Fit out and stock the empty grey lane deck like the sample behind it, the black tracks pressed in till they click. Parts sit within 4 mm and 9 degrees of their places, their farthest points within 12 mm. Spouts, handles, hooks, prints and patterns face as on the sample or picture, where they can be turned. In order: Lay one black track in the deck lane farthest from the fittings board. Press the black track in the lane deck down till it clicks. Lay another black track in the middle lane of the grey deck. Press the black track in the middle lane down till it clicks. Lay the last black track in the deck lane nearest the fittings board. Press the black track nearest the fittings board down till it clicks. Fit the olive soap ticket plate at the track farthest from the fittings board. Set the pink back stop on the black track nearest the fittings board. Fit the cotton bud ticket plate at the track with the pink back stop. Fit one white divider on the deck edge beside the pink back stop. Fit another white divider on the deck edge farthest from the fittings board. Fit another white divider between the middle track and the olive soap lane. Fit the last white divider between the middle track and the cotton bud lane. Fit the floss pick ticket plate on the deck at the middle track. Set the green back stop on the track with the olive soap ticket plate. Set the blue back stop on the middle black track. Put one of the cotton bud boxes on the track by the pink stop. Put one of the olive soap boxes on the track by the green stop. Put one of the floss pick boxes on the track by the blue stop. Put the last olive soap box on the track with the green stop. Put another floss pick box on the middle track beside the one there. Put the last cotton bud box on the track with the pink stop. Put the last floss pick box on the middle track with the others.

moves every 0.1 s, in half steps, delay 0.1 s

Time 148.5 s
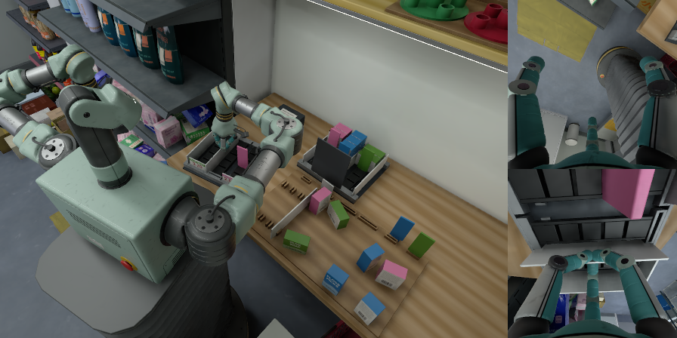C549 R471715468493600503410495456003t500492646i507503646m489507647e520651412 L371681459500600500598500522142t500582647i571459647m429459647e307642438

Rt500496500i503502500m497502500
Rt500490500i508505501m492504500
Rt500491500i507505501m494503500
Ri506504501m497501500
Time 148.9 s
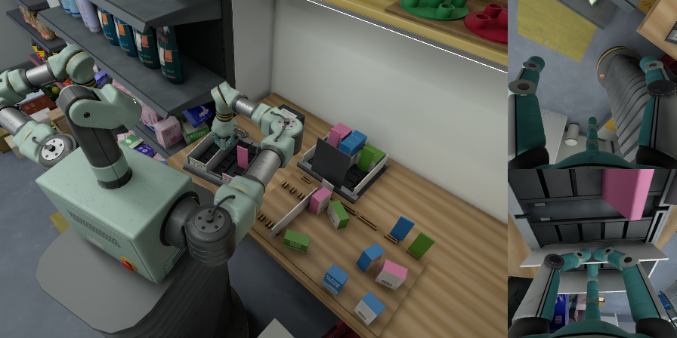C549 R471715468493600503410495456013t500487646i511505646m486509647e520651412 L371681459500600500598500522142t500582647i571459647m429459647e307642438

hold
R500494497
R500480497i501501500
R500462497
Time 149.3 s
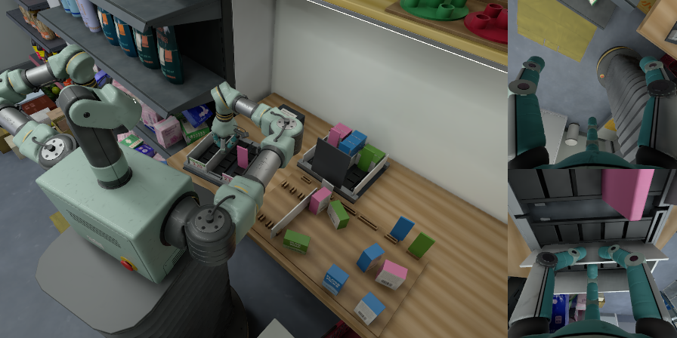C549 R471715468493600503410495456024t500481646i517509647m482510647e520651412 L371681459500600500598500522142t500582647i571459647m429459647e307642438

R500434497
R502410497500498500500
R509386489500490500500e502430497
R517376478501478498500e512422489
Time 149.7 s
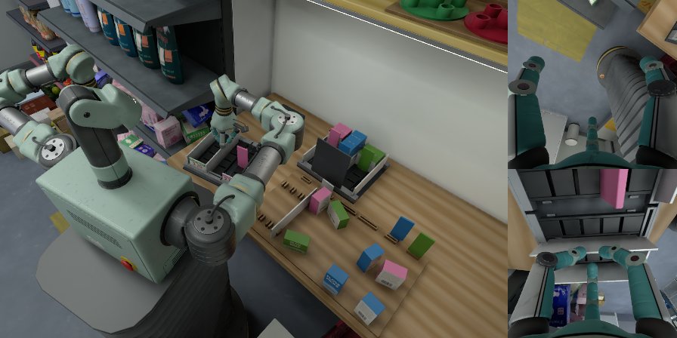C549 R471707468493600503410495456024t500481646i518510647m482510647e521645412 L371681459500600500598500522142t500582647i571459647m429459647e307642438

R534396458501454498500
R550426440504432498500
R561468426504416498500
R567494423504408495500
